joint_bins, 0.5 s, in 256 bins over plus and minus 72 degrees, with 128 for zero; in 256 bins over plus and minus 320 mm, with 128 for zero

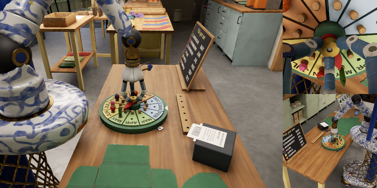R joints -78 38 -32 121 40 32 81, 308 303 76, 0 0 -100, 43 -90 0, 24, tips 0 -20 146, 17 9 146, -17 10 146. Torso joints 583. Base. Camera 565 -410 527, -26 83 -50, 96 29 0

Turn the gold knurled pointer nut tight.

111 137 107 129 151 138 215 16 128 128 128 128 128 128 128 128 128 128 128 128 128
